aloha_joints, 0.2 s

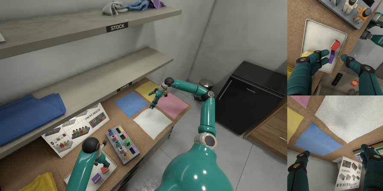R joints 141 91 -92 95 -61 67 71, 600 -253 158, 33 41 -85, -79 62 0, 126, tips 0 -75 146, 12 74 147, -12 74 147. L joints 137 97 -76 114 -65 104 -104, 435 307 151, 0 0 -100, -90 -43 0, 30, tips 0 24 146, 12 -23 147, -12 -23 147. Torso joints 294. Base. Camera 114 325 949, 50 -51 -70, -68 -74 5
[2.388, 1.695, -1.330, 1.994, -1.129, 1.808, -1.819, 0.24, 0.000, 0.024, 0.146, 0.012, -0.023, 0.147, -0.012, -0.023, 0.147, 2.460, 1.580, -1.611, 1.657, -1.058, 1.172, 1.240, 1.00, 0.000, -0.075, 0.146, 0.012, 0.074, 0.147, -0.012, 0.074, 0.147, 0.294, 0.000, 0.000, 0.000]

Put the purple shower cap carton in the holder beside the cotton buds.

[2.359, 1.767, -1.311, 1.987, -1.140, 1.828, -2.047, 0.25, 0.000, 0.024, 0.146, 0.012, -0.024, 0.147, -0.012, -0.023, 0.147, 2.461, 1.580, -1.611, 1.657, -1.059, 1.172, 1.240, 1.00, 0.000, -0.075, 0.146, 0.012, 0.074, 0.147, -0.012, 0.074, 0.147, 0.294, 0.000, 0.000, 0.000]
